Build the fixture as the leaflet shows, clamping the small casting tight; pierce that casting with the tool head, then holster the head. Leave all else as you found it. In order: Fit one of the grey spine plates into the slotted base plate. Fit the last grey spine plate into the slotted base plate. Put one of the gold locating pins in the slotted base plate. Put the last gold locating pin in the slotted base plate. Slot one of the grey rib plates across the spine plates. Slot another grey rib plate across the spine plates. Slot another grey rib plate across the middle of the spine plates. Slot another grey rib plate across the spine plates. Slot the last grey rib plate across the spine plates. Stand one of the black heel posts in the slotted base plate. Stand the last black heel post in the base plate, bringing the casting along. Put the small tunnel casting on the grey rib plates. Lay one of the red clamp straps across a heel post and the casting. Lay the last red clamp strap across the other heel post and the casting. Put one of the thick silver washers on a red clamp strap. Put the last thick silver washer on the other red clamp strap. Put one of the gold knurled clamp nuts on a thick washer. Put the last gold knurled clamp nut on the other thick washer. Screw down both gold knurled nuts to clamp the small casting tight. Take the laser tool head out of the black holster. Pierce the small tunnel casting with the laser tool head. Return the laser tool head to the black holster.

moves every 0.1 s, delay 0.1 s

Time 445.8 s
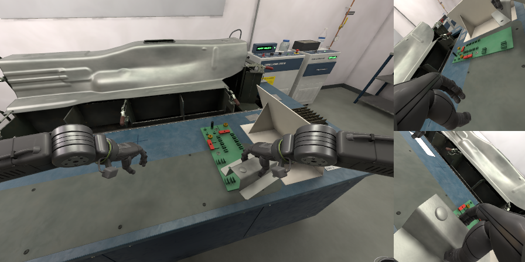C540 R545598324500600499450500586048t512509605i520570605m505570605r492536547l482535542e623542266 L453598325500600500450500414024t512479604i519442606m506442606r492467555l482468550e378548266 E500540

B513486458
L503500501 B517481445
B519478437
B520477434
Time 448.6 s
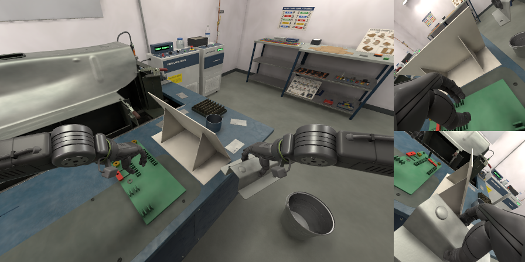C540 R545598324500600500450500587048t514509605i520570605m505570605r492536547l482535542e622542266 L451599327500600500452500413024t512479604i519442606m506442606r492467555l482468550e376549265 E500540

L457507544500486500500
Rt503545482 L454508546501485500500
L454508547501484501500
L454508547501484501500
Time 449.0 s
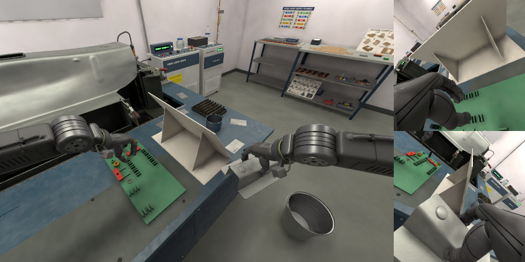C540 R545598324500600500450500587048t514509604i520570605m505570605r492536547l482535542e622542266 L437602342501600499466499406024t512479604i519442606m506442606r492467555l482468550e377550266 E500540

L454507548501484501500e508499517
L453508548501485501500e510498520
L454507548501485501500e512497522
L454508548501485501500
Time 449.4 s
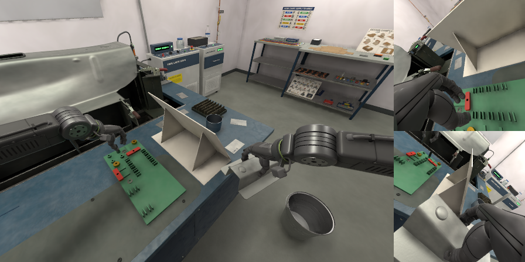C540 R545599324500600500450500587048t513509604i520570605m505570605r492536547l482535542e622542266 L421605359500600499484499401024t512479604i519442606m506442606r492467555l482468550e380550272 E500540

L455509547502484501500
L457514544502485501500
L462519539502487501500
L474527527501491501500
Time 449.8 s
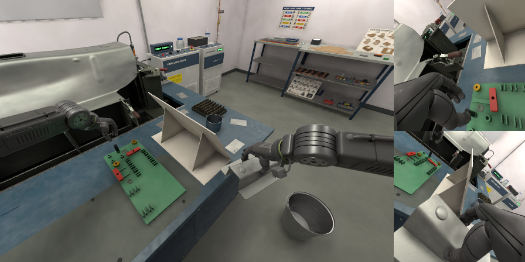C540 R545598324500600500450500587048t513509604i520570605m505570605r492536547l482535542e622542266 L406609375501600499501499400024t512479604i519442606m506442606r492467555l482468550e386551282 E500540

L486530514
L494523504
L498512500
Rt503545483i499476495
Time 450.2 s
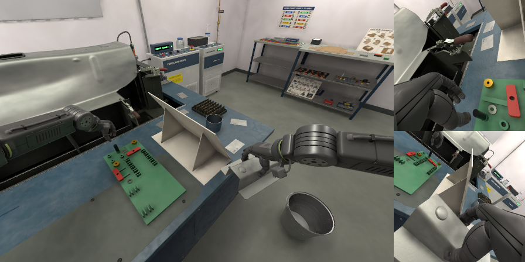C540 R545598324500600500450500587048t513509604i520570605m505570605r492536547l482535542e622542266 L401618380500600499507499400024t512479604i519442606m506442606r492467555l482468550e389555285 E500540

hold
hold
L501510498
L501521498501500499500e504507505
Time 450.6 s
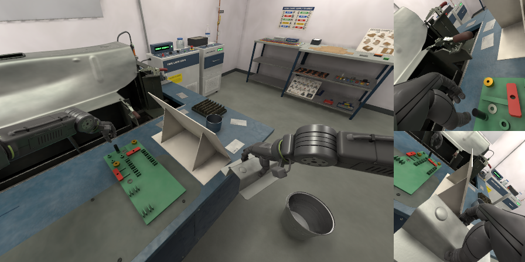C540 R545598324500600500450500587048t512509604i521570605m505570605r492536547l482535542e622542266 L401619380500600500507500400024t512479604i519442606m506442606r492467555l482468550e389556285 E500540

L501526497
L500525498
L500523498
L501520499
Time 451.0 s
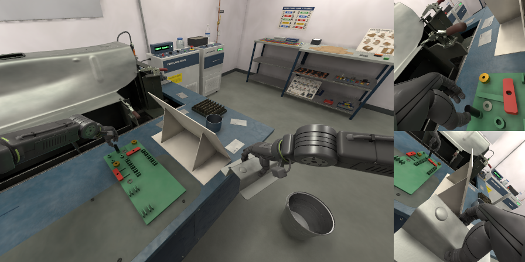C540 R545598324500600500450500587048t512509604i521570605m505570605r492536547l482535542e622542266 L401627380501600500507500400024t512479604i519442606m506442606r492467555l482468550e390559286 E500540

L501514498
L500506499
hold
hold
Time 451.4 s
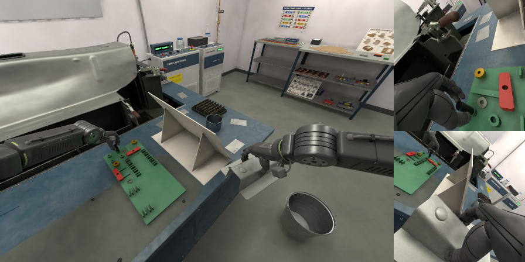C540 R545598324500600500450500587048t512509604i521570605m505570605r492536547l482535542e622542266 L401632380501600500507500400024t512479604i519442606m506442606r492467555l482468550e391561287 E500540

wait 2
Lt500497500i500504500m500504500
Lt500494500i500506500m500506500
Li500507500m500506500
Lt500495500i500507499m500506499
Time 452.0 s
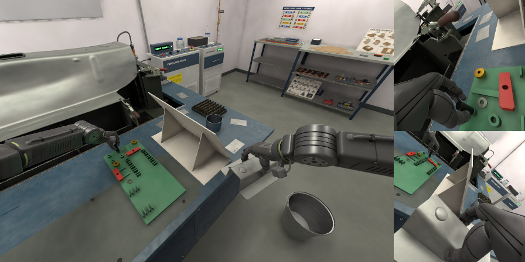C540 R545598324500600500450500587048t512509604i521570605m505570605r492536547l482535542e622542266 L401632380501600500507500400014t512474604i520448606m506447606r492467555l482468550e391561287 E500540

Lt500496500i500507499m500506499
Lt500501500i500506500m500501500
Lt501495498i500502499m499502499
L500499498t502487496i499503498m499505498r500499498l500499499
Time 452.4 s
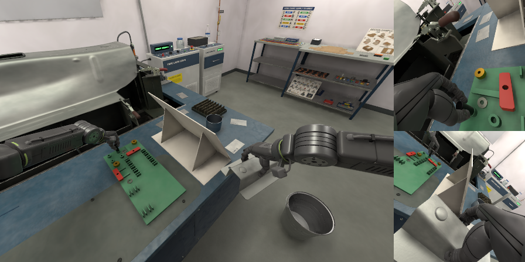C540 R545598324500600500450500587048t512509604i521570605m505570605r492536547l482535542e622542266 L401632380501600500507500400011t512475605i520453606m506450606r492467555l482468550e391561287 E500540

Rt505545482 Lt502485495i499503497m499506497r500500497l501500498
Lt501487496i499505498l501500498
Li499506498r500500498l501500498
Lr500500498l500500498
